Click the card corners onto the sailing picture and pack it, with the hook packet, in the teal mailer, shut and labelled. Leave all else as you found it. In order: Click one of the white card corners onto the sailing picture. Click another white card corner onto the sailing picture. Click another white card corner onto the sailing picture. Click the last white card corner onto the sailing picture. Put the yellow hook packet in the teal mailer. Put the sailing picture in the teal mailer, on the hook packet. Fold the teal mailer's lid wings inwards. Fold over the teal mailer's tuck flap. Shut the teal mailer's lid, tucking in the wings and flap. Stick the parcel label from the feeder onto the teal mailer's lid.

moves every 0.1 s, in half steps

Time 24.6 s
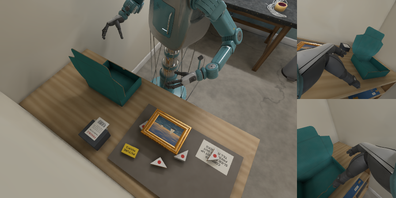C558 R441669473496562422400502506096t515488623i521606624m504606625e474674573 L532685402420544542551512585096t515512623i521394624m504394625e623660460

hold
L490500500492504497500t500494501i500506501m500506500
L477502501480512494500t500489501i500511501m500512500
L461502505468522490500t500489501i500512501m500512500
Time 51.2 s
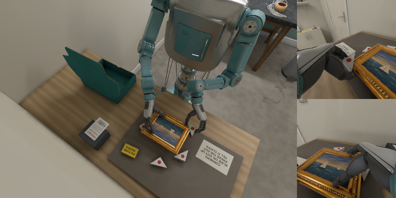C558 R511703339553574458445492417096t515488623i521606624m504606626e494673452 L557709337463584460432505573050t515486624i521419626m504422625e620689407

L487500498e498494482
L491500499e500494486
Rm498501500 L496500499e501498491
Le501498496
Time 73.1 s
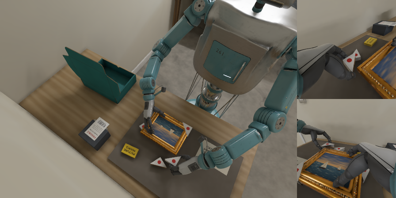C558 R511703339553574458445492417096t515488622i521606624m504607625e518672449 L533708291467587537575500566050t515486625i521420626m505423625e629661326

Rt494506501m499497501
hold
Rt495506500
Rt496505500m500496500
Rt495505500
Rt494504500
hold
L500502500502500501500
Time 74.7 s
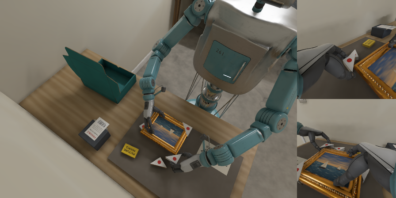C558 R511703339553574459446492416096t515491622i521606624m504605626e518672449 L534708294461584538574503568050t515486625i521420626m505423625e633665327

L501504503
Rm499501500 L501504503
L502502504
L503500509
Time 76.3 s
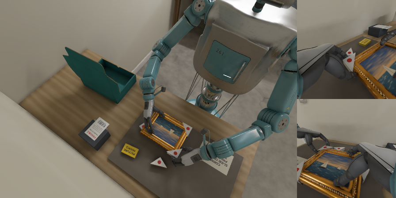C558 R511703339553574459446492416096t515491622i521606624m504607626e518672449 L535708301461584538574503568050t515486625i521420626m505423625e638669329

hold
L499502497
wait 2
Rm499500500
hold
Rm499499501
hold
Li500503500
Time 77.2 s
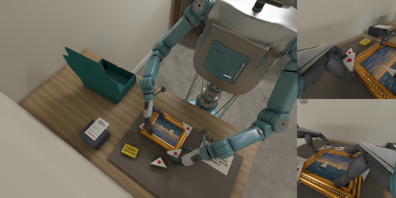C558 R511703339553574459446492416096t516491622i521606624m504607625e518672449 L535708301461584538574503568050t515486625i521420626m505423625e638669329

Lt500498500i500501500m500501500
Rm499499500 Lt500501500i500499500m500499500
Li500499500
Rm499498500 Lt500502500i500498500m500498500
Lt500503500i500498500m500497500
Lt500505500i500496500m500495500
Rm499498501 Lt500510500i500491500m500488500
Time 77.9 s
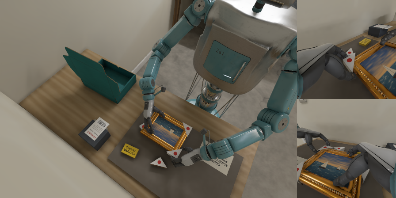C558 R511703339553574459446492416096t516490622i521606624m504607625e518672449 L535708301461584538574503568056t514489625i521417626m505420625e638669329

Li500491500m500488500
hold
hold
L502500497t501501500
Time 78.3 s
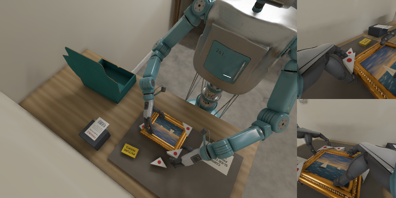C558 R511703339553574459446492416096t516490622i521606624m504607625e518672449 L535708301461584538574503568075t514498625i521408626m504408626e638669329

L508498496
L511498502
Rm499497500 L511500512
L508502520
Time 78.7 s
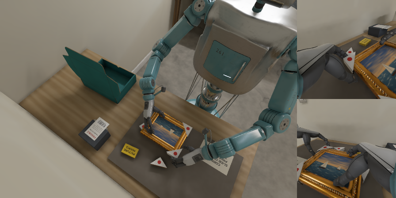C558 R511703339553574459446492416096t516490622i521606624m504607625e518672449 L537708301461584538574503568076t515499625i521408626m504407625e640669329

L504500522
L501500520
L502500516
L501502513
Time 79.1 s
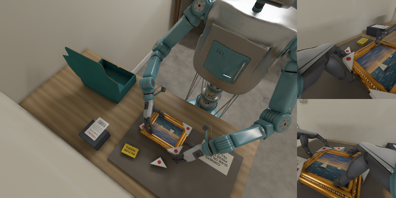C558 R511703339553574459446492416096t516490622i521606624m504606625e518672449 L538708306461584538573503568076t515499625i521407626m504407625e643671330

L500502510
Rm499498501 L496498502i500502500
L493490496
L493468493506500495500i500504500
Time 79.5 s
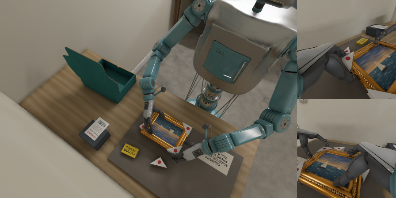C558 R511703339553574459446492416096t515490622i521606624m504606625e518672449 L538708306461584538573503568077t515499625i521406625m504407625e642671330

L496448495511500488500e484468474
L503454517510500490500
L514480541i500499500
L513504538
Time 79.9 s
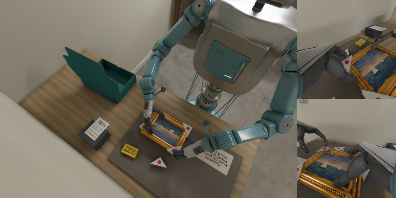C558 R511703339553574458446492416096t516490622i521606624m504606626e518672449 L539699310466584543573495568076t515499625i521409625m504407625e642668327

L505512518
L499514504
L498512503
L498510503
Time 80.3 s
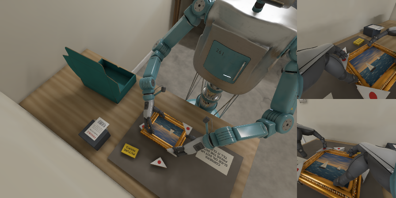C558 R511703339553574458446492416096t516491622i521606624m504606626e518672449 L539701312466584543573495568076t515499625i521408625m505407625e643670328

L497512505m499501500
L497514505
L497516505
hold
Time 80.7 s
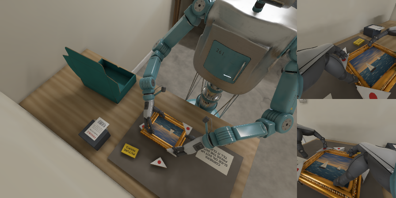C558 R511703339553574459446492416096t516491622i521606624m504606626e518672449 L539701312465584542573497568076t515499625i521408625m505408624e643670329

Rm500498500
hold
Lm499500502
hold
Rm499499500 Lm498499502
hold
hold
hold
hold
Rm499499500 Lm499498502
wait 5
Lm499497501
hold
Rm500499501
hold
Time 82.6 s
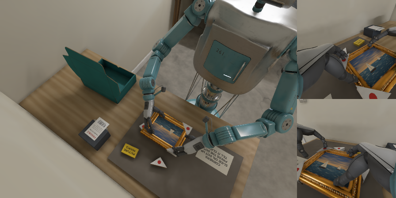C558 R511703339553574459446492416096t516491622i521606624m504606625e518672449 L539701312464584541573497569076t515499625i521408625m504408625e643670329

Lm499497501
hold
hold
Rm499500500
L499516504
Lm499496501
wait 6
R501494498t499510503i500490501m500494500 L499508504
R497478501502500501500t499509502m500489500 L499498504
R476466503507504504500i500492501m500488500 L498490503
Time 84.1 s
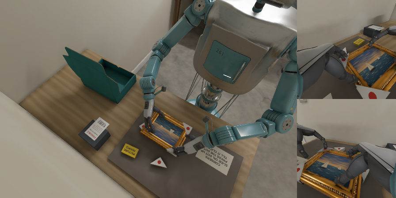C558 R511702339553574459446493416087t514497624i521597625m504601625e517672449 L539701313465584542573496568077t515499625i521408625m504406626e644670328

R452468511513508509500t501508501i500495501m500499500 L499482502
R427492515518512512500t501524499i499484501m500496500 L501472498m501502499
R414520519522514515500t500501500i500498500m500499500 L505466496m501503499
R429542515518512512500t501511500i500492500m500492500 L505462496
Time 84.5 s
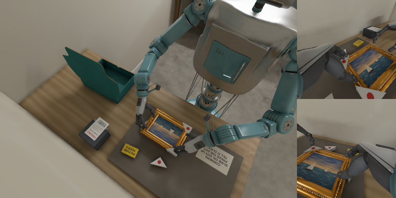C558 R497700342544583465440498420062t515514625i521586626m504595625e513667448 L539696313466584543573495568077t515499625i521408625m504406626e643669327

R454548510512506511500t500487499i500507499m500499499 L503464495
R479542505505502506500m500500499 L502478497
R493530503t499489499m500502500 L500492500
R500516500
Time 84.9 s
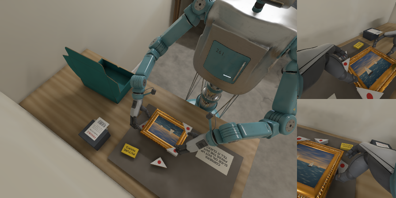C558 R491708344539586469438500422076t515502624i521592625m504593625e513667446 L540691312466584543573495568076t515499625i521408625m504407625e643667326

R500506500t500498500
R500502500
hold
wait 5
L502500501
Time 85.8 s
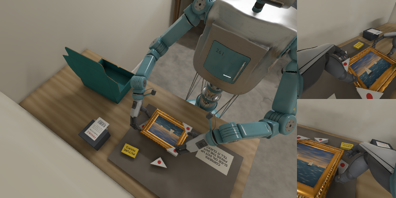C558 R491709344539586469438500422078t515500624i521593625m504594625e513667446 L540691312466584543573495568076t515499625i521408625m504407625e643667326

hold
hold
L500500500
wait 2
R500516500502502501500
R500530500
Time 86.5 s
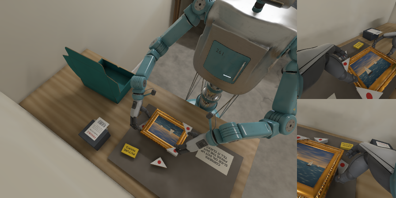C558 R491710344539587469437500422078t515500624i521593625m504594625e513667446 L540691313466584543573495568076t515499625i521408625m504407625e643667326

R503536499
R500532500
R500528500
R500524500
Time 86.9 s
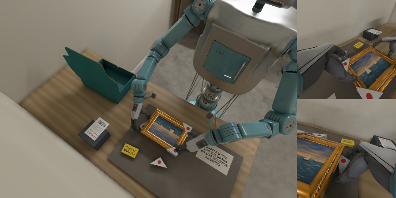C558 R491717344539587469437500422078t515500624i521593625m504594625e515668445 L540691313466584543573495568076t515499625i521408625m504407625e643667326

hold
R500504500
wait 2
Rt500507500i500494500m500494500
Rt500512500i500488500m500489500
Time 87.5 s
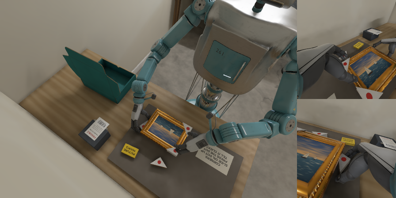C558 R491719344538587469437500422076t515501624i521592625m504593625e516669444 L540691313466584543573495568076t515499625i521408625m504407625e643667326

Rt500513500i500487500m500488500
Rt500512500i500488500m500488500
Rt500511500i500488500m500488500
Rt500498500i500501500m500488500
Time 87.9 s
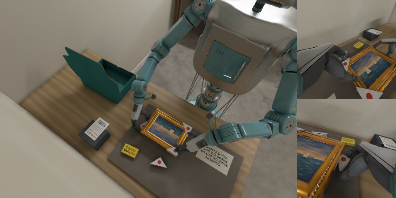C558 R491719344538587469437500422053t515512624i521580626m504578625e516669444 L540691313466584543573495568076t515499625i521408625m504407625e643667326

Rt501502500i500498500m500503500
Rt501505500i500498500
Rt500507500i500497500m500505500
Rt500507500i500496500m500500499
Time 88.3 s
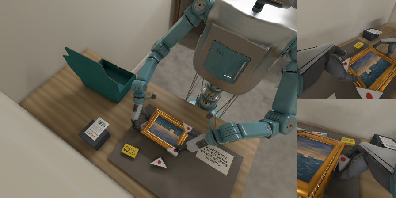C558 R491719344538587469437500422053t515512625i521580626m504580625e516669444 L540691313466584543573495568076t515499625i521408625m504407625e643667326

Ri500495499m500497499
hold
hold
R496496502 L496502509501496503500t500507500i500493500m500494500
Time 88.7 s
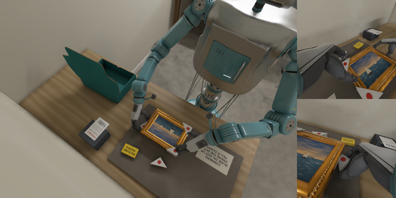C558 R491719344539587469437500422051t515513625i521580625m504578625e516669444 L540691313466584543573495568076t515499625i521408625m504407625e643667326

R491492506 L489504519500490507500t500512499i500491500m500488500
R480490515 L488508525499488512500t500512498i500491500m500487500
R470490526 L488508525499486512500i500493499
R461482532e479484524 L485510529501484513500
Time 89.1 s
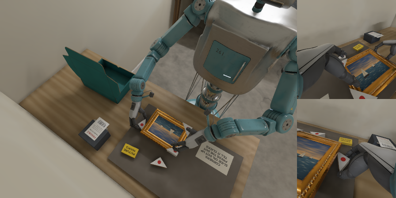C558 R487717347538587469437500422051t515513625i521580625m504577625e514668446 L538692317457581540568499574096t515511623i521397625m504394626e644671330

R463470533500502500500 L482514534502482516500
R482450534501516498500 L483518536500480517500
R508438534501532498500 L484518535500482514500i500499500
R529450536500548500500 L490520522500488510500
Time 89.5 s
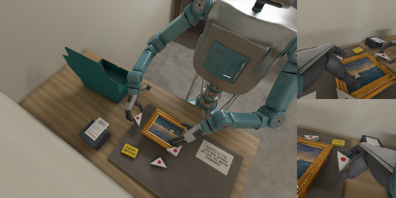C558 R483708354535587465429501430050t515513625i521580625m504577625e511666456 L533695324444576534557506582096t515512623i521395624m504393625e645679339

R539472539500556500500 L496526509
R545484538500560500500 L499530502
R545486538500562500500 L500528500
R545486538498564499500 L500522500e504502501
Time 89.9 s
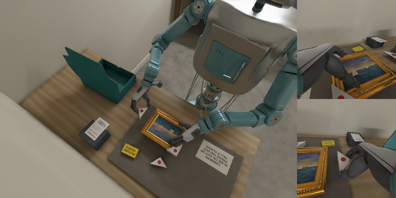C558 R491703362517587454406500465050t515513625i521580625m504577625e518674464 L533700325442574533555507583096t515512623i521396625m504393625e645681342

R546486539498564499500 L500516500e504500498
R547486537501564498500 L501512498
R547490534501562498500 L500512500
R546504529501556498500 L500510500
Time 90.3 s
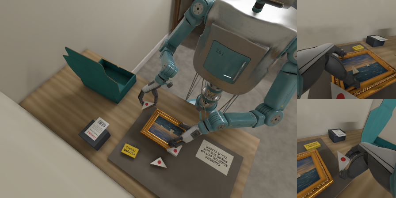C558 R499699370496586450400500509050t515513625i521580625m504577625e530683461 L533703325442574533555507583096t515512623i521396625m504393625e646681342

R546520521503546499500 L500506500
R534536506503528499500 L500508500
R522542496 L500510500m499501500
R512534493
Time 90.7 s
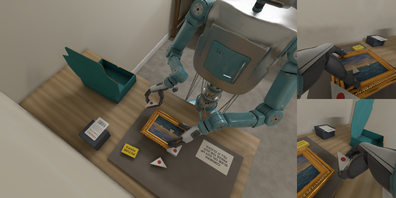C558 R506704372485587452405500531050t515513625i521580625m504577625e539687456 L533704325441574533555507583096t516512623i521396625m505393625e646682343

R505520496
R502510497 L500508500m498501500
Lt498500500
hold
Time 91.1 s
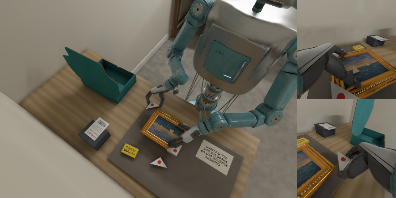C558 R507708372485587453405500531050t515513625i521580625m504577625e541688457 L533704325441574533555507583096t516513623i521396625m505393625e646682343

Lm497501501
Lt497500500
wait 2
Lt497499499m497501500
L500508500501500498500
R499500497499502502500 Lm497501500
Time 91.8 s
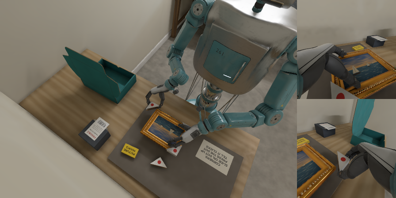C558 R507708372485587453405500531050t515513625i521580625m504577625e540688456 L532704325441574532555508583096t516513622i521396625m504393625e646682343

R502498497499504504500 Lt495498500m497502501
R504498493e498498492 Lt497498500
R507500493
R504502493 Lt497497500
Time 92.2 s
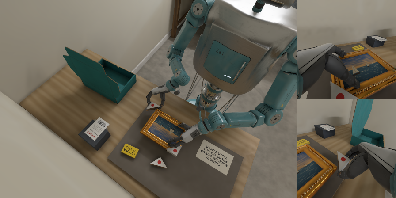C558 R508707371482586453406499533050t515513625i521580625m504577625e541687455 L532703325441574532555508583096t515513622i521396625m504394625e646682343

R504504493 Lt498496500
R503504495
R502504497 Lt497495501
R502504497 Lt499496501
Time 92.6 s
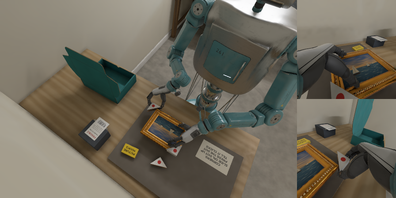C558 R508708370482586453405499533050t515513625i521580625m504577625e541688455 L532703325441574532555508583096t515511622i521396625m504394626e646682343

R502504497
R503502495 Lt498497500
R506502492 Lt498498500m498502500
R510500490 Lt499498500
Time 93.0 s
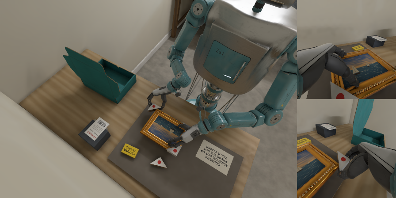C558 R509709369482586453405499533050t515513625i521580625m504577625e542688454 L532703325441574532555508583096t515509622i521396625m504393625e646682343

R512500486
R511500483 Lt502499500
R510500482 Lt497498500
R507500486 Lt498498500
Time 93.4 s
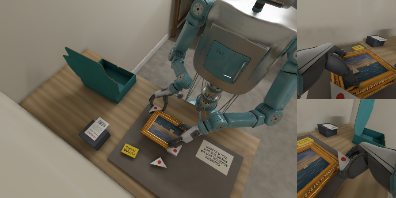C558 R512708366483586453405499533050t515513625i521580625m504577625e543688451 L532704325441574532555508583096t516509622i521396625m504394625e646682343

R505500489 Lt499499500
Lt501499501
R501502496 Lt497499501
Lt498499500
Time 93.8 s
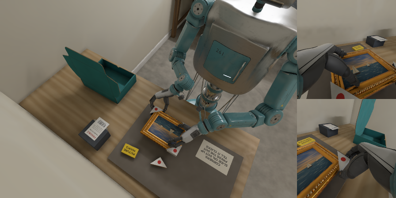C558 R512708365482586453405499533050t515513625i521580625m504577625e544688449 L532704325441574532555508583096t516508622i521396625m504394625e646682343

Lt497499500
R500500500
Lt501499500
Lt497499500
hold
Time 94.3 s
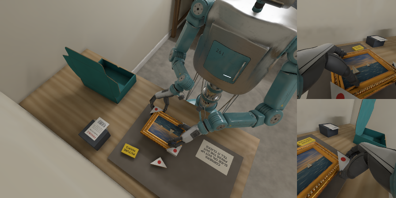C558 R512708364483586453405499533050t515513625i521580625m504577624e544688449 L532703325441574532555508583096t515508623i521396625m504394625e646682343

Lt498499500
Rt501504499i500497500 Lt497499500
Rt500501500i500499500
Rt500499500i500501500m500501500
Rt500498500i500501500m500502500 Lt498499500
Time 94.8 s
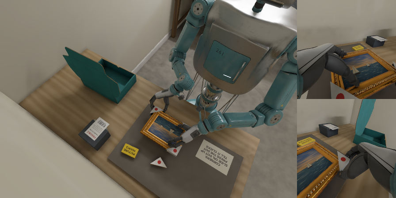C558 R512708364483586453405499533052t515512625i521581625m504578625e544688449 L532703325441574532555508583096t515508623i521396625m504394625e646682343

Rt500498500i500502500m500503500 Lt499499500
Rt500497500i500503500m500503500 Lt501500500
Rt500495500i500506500m500507500 Lt497499500m497502501
Rt500490500i500510500m500512501
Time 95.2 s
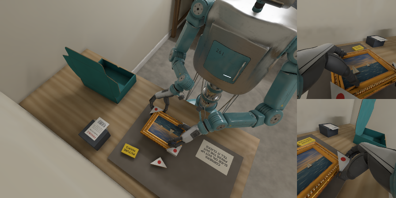C558 R512708364483586453405499533058t515510625i521584625m504581625e544688449 L532703325441574532555508583096t516508623i521396625m504394625e646682343

Lt498499500
Lt499499500
Lt502500500m498502501
Lt497499500
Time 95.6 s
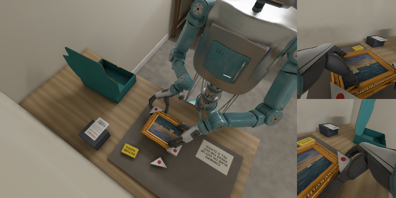C558 R512708364483586453405499533076t515501625i521592625m504592626e544688449 L532703325441574532555508583096t516508623i521396625m504394626e646682343

Rm500501500 Lt497499500
R505498503 Lt503503501
R511496505 Lt498503500
R516498498 Lt498504499m498501500
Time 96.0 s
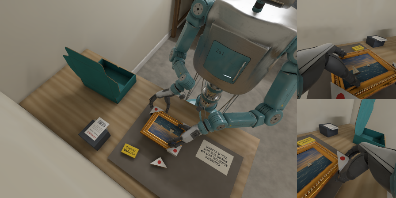C558 R514708365483586453405499533077t515501625i521592625m504592626e544688450 L532703325441574532555508583096t517510624i521396625m504394626e646682343

R517500490 L502510501t497502499
R514500483 Lt497502499
R511500481 Lt497502499
R510500482e500496483 Lt497503499
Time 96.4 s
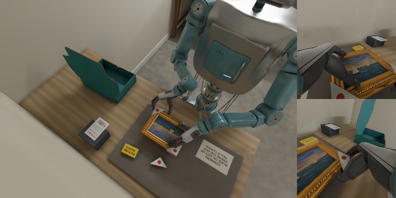C558 R517708362482586453406499533077t515501625i521592625m504592626e546688447 L532703325441574532555508583096t516511623i521396625m504394625e646682343

R508500484
R506500487 Lt497502499
R504500491 Lt497501498m498501500
R498494496
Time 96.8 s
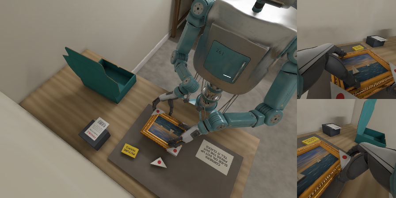C558 R518708360482586453406499533078t515501625i521594625m504592626e546687444 L532703325441574532555508583096t516513622i521396625m504393625e646682343

R492486502498500499500 Lt496500499
R491464503497500491500 Lt497499499
R497450501494500484500 Lt502498500
R515462481496500488500 Lt498497500
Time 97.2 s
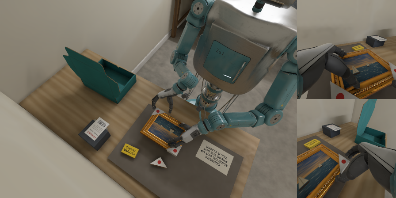C558 R517700360489586450406507533077t515501625i521592625m504592626e545687443 L532704325441574532555508583096t515512621i521396625m504393625e646682343

R529486464499500494500 Lt502496501
R524504468e508494474 Lt501499502
R509512487 Lt499499502m498502501
R499514497
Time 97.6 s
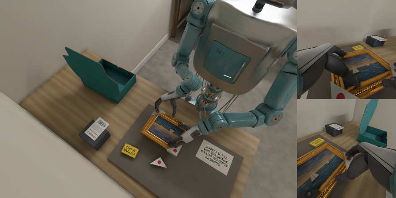C558 R521700355490586450406508533077t515501625i521592625m504592626e547686438 L532704325441574532555508583096t516511623i521396625m505393625e646682343

R499512497 Lt496500500
R499510494 Lt496500499m497502500
R500510493 Lt493499498
R500512493 Lt494500498
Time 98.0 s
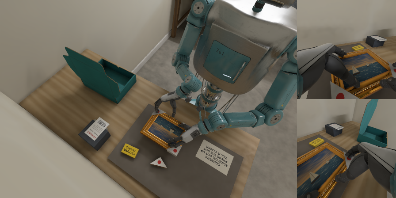C558 R521701355489586450406507533077t515501625i521592625m505593625e547686438 L532703325441574533555508583096t515511622i521396625m504393625e646682343

R499514494m499500501 Lt496500499
Lt497499500m498503501
L501510498t501499500
Lt499498500m499504501
Lt501498500
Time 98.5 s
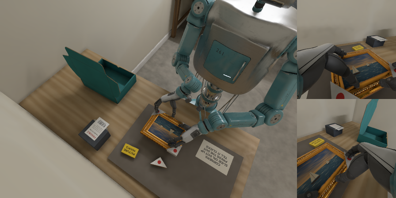C558 R521701354488586450406506533077t515501625i521592625m505592624e547686437 L533704325441574532555508583096t515511622i521396625m504393625e646682343

Rm498500502 Lt498497501
hold
Lt498497501
R501514498m498500501 Lt502498500
Lt498497500m498504501
Rm497500501 Lt499498500
Lt497498500m498504501
Lt499499500
Rm497500502 Lt497498500
Lt498498501
Lt501499501
Lt497498500
Lt497499500
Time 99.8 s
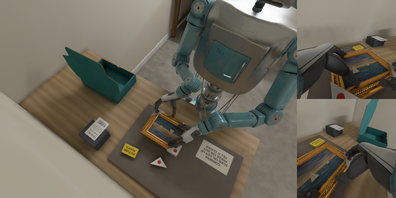C558 R521701354488586450406505533077t515501625i521592625m504592626e547686437 L533703325441574532555508583096t515508623i521396625m504393625e646682343

R501514498i500501500m497501501 L500508500t497499500m498505501
R501500498m497502501 L500492500t498499500
R500480500 L500472500t499499500
R502454504 L498456499t500502500m499502500
